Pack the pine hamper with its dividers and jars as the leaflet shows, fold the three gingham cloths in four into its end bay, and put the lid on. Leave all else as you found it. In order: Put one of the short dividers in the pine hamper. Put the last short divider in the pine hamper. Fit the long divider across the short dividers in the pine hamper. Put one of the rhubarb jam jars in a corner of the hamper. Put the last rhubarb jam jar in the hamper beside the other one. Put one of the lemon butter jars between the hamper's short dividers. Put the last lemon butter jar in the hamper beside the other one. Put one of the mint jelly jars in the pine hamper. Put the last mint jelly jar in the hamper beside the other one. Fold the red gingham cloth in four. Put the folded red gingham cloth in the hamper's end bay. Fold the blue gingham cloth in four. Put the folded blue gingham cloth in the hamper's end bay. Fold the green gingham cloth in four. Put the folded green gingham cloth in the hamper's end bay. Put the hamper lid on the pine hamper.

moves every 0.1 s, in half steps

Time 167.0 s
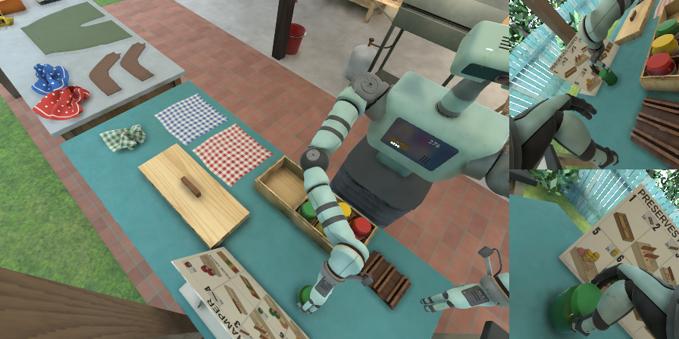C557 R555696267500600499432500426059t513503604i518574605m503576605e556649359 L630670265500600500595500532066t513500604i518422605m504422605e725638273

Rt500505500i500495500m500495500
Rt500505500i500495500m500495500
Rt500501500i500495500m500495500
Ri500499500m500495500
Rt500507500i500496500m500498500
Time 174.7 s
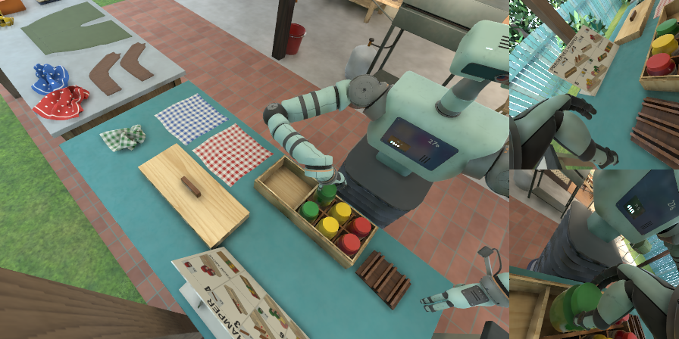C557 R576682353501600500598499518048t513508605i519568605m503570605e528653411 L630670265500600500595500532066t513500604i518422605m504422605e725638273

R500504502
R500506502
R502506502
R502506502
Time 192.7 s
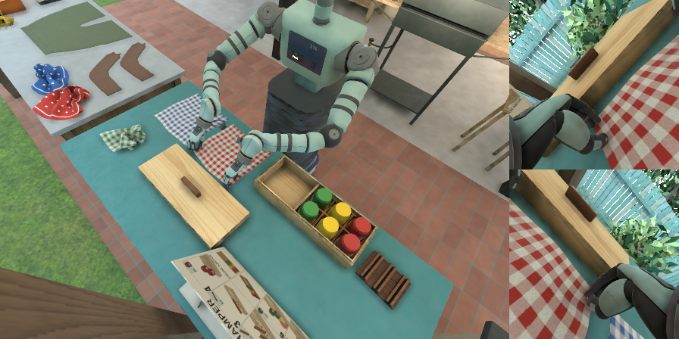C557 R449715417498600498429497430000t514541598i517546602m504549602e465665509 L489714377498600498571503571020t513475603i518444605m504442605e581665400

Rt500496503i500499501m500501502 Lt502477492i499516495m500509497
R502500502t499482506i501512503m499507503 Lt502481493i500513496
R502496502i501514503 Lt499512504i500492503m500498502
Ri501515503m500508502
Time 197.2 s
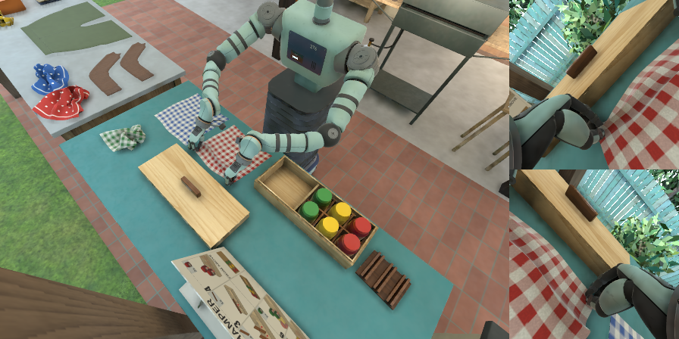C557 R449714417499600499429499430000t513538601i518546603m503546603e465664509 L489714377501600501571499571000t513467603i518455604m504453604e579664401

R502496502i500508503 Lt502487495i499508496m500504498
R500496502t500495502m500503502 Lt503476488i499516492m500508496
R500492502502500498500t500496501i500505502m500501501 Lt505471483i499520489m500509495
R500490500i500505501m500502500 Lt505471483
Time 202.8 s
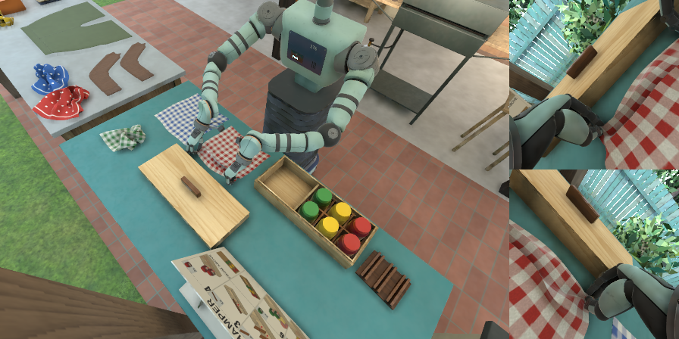C557 R448715414500600501430501429003t514536600i518550603m503554603e466663505 L489714377501600501571499571000t512462602i518456605m503459604e579664401

R500502502t500499501i500498500m500498501
R500502502t500495502i500500501
R502504502t499495502i500501501
Rt499495502i500502501
Ri500502501
Rt500494502i500504501m500502501
Rt499491503i500506502m500503502
Rt499490503i500507502m500504502
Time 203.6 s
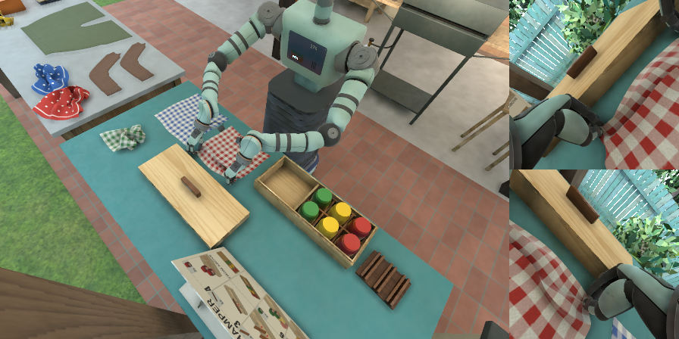C557 R448714414500600501430501429008t513531603i518551604m503553604e467663505 L489714377501600501571499571000t512462602i518456605m503459604e579664401

Rt500489502i500507502m500504502
Rt500489501i500506501m500505501
R499506504t500490501i500506501
Rt500491501i501506501m500505501
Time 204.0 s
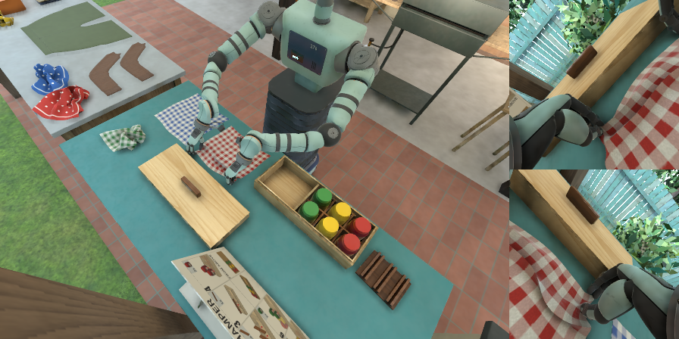C557 R448714414501600501430501429020t513523604i517554605m503556604e467663505 L489714377500600501571499571000t512462602i518456605m503459604e579664401

Rt500499501i500502501m500502501
R500504502t501509499i500495499m500498500
Rt502519495i499489497m500495499
Rt502524492i499485495m500492498
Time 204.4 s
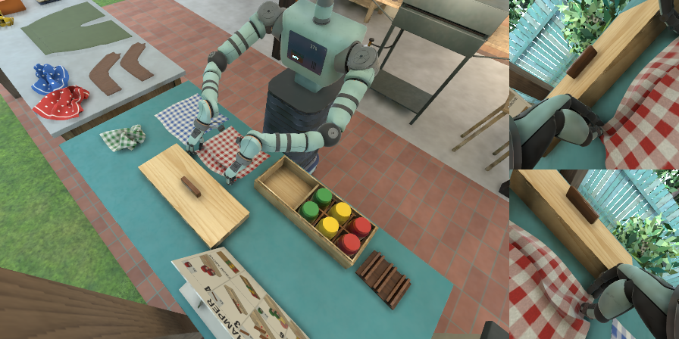C557 R448714414501600501430501429012t513529603i517551604m503555604e467663505 L489714377501600501571499571000t512462602i518456605m503459604e579664401

Rt503523489i499485494m500492497
R501502504t502514494i500490496
R501502504t502507498i500493498m500498500
Rt502503499i500494498m500500501
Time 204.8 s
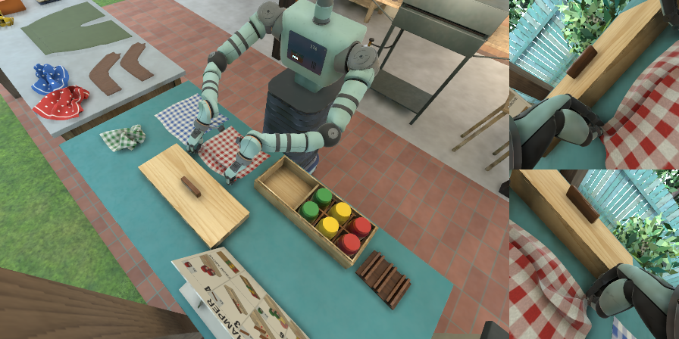C557 R448715414501600501430501429000t512541599i517546603m503547602e467663505 L489714377500600501571499571000t512462602i518456605m503459604e579664401

R500504502t501500500i500496499
Rt501498502i500498500m500501502
Rm500501501
hold
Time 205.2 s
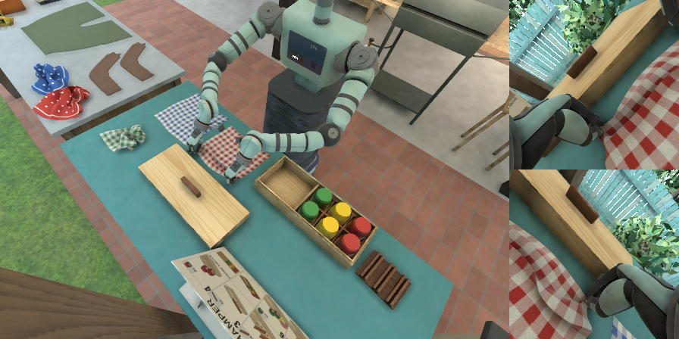C557 R448714414501600500430501429000t512537602i517545603m503548603e467663505 L489714377501600501571499571000t512462602i518456605m503459604e579664401

Rt502506498i500495499m500498500
Rt502511495i500492497m500496499
Rt503518491i500487494m500494498
Rt505525484i499481490m501492496
Rm501492496
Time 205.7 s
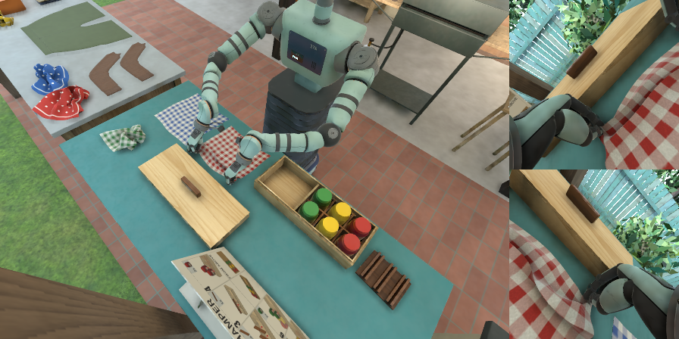C557 R448715414501600501430501429000t512546598i519538601m504544602e467663505 L489714377501600501571499571000t512462602i518456605m503459604e579664401

Rt505519487i497487493
Rt505518488i498488493
R500498502t501489506i500508505m499502503 L502498502
Rt501491506i501507505m499500503
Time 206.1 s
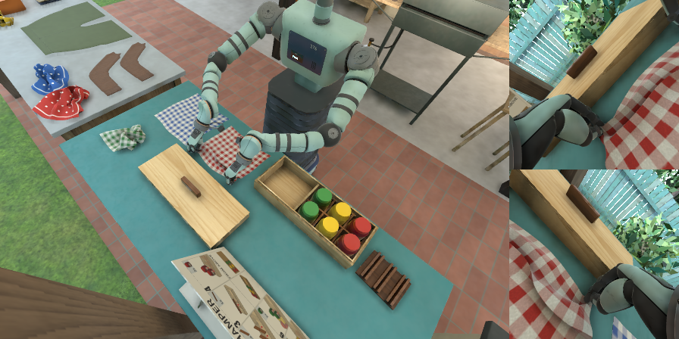C557 R448715414501600501430501429000t511545600i517536601m503545603e467663505 L489714377501600501571499571000t512462602i518456605m503459604e579664401

R500498502m500500503
R500500502t502493505i501505504m500498502
Rt502496503i500499501m500497501
Rt502498503i500498500m500496501 L500498500
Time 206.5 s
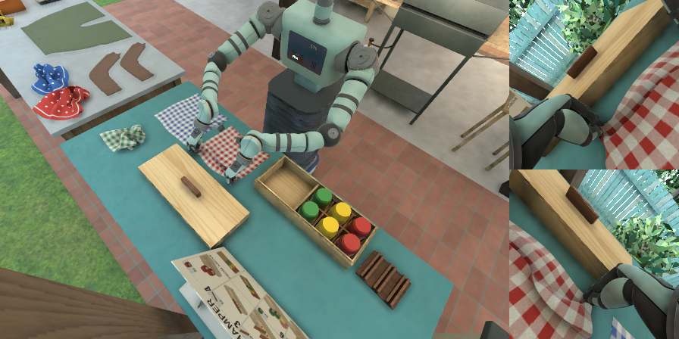C557 R448714414500600501430501429000t511543603i518541605m503543605e467663505 L489714377501600501571499571000t512462602i518456605m503459604e580664401

Rm501495500
Rt502503499i499495498m501498499
Rt504518492i497485493m501493496
Rt506530482i496478487m501489493
Rt506532479i496476485m501487493
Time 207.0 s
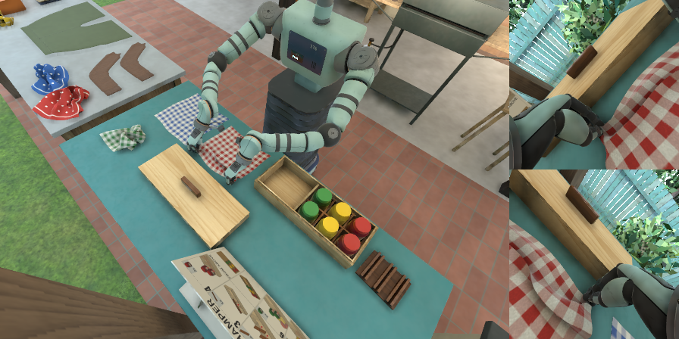C557 R448714414500600501430501429000t511544603i518539605m503541605e467663505 L489714377501600501571499571000t512462602i518456605m503459604e579664401

hold
hold
Rm501488493
hold
Ri497480487
hold
hold
hold
hold
Rt506527481
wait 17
R501500504t506526482
R501498504t505518489i498486492m501492495
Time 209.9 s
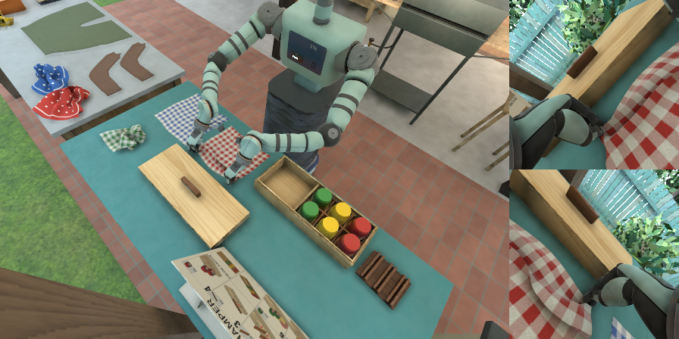C557 R448714414501600501430501429000t511548601i518537603m503541605e466663505 L489714377501600501571499571000t512462602i518456605m503459604e579664401

R500492502t503499499i500500499m500501499
R500488502t501489503i500506502m500503501
R502488502t501481503i500513502m500508500
Rt502478504i500517502m500510500
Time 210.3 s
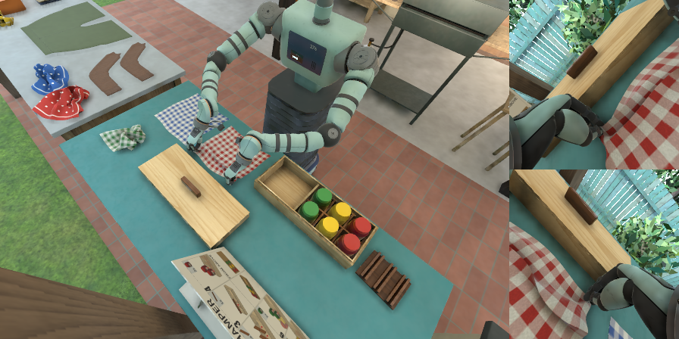C557 R448713414501600501430501429000t511546599i518539603m503544604e466663505 L489714376501600501571499571000t512462602i518456605m503459604e579664401

R502494502t501473504i501520502m500513500
Rt501470505i501523503m500515501
R501496504t503475504i501520503m501514501
Ri499509501
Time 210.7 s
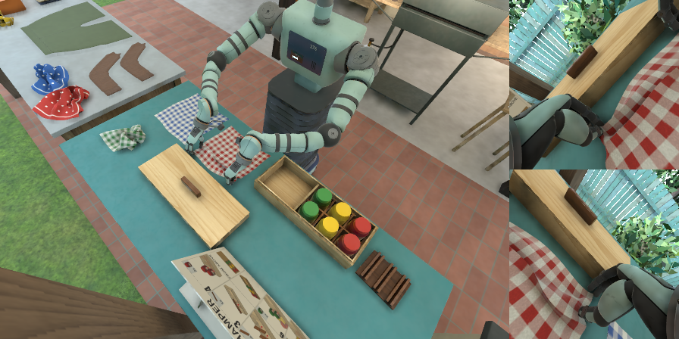C557 R448712414501600501430501429032t513517604i519562605m503561605e466663505 L489714376501600501571499571000t512462602i518456605m503459604e579664401

Ri499503500
Rt500498500
hold
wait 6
R506498501
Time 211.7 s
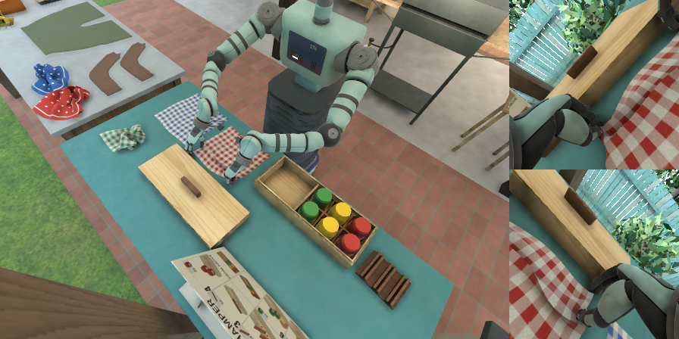C557 R448713414501600501430501429037t513515604i518564605m504564605e466663505 L489714377501600501571499571000t512462602i518456605m503459604e579664401

R508498501
R508498499
R508500499500498498500
R506502501
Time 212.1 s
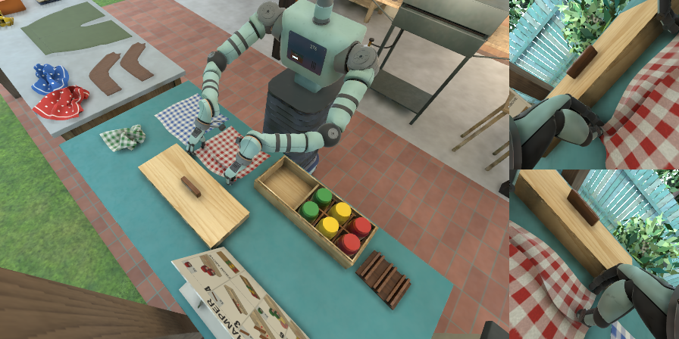C557 R450713414501600501430502428037t513515604i518564605m504564605e466663505 L489714376501600501571499571000t512462602i518456605m503459604e579664401

R502502502500500500500
R500502502
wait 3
R502500502
hold
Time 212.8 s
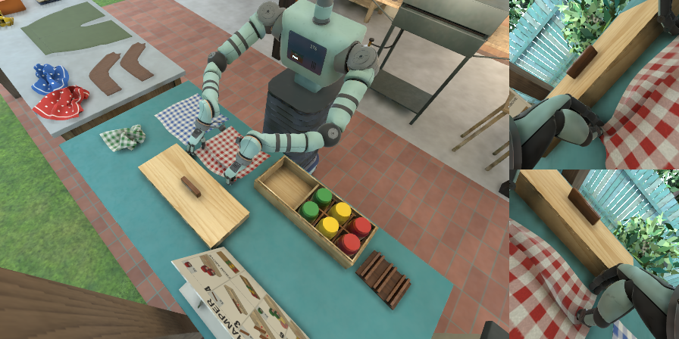C557 R449714414501600501430502428037t513515604i518564605m504564605e467663505 L489714377501600501571499571000t512462602i518456605m503459604e579664401

R502502502
Rt500502500i500498500m500498500
Rt500505500i500497500m500499500
Rt501509499i500494499m500497499
Rt501512498i500491499m500496499
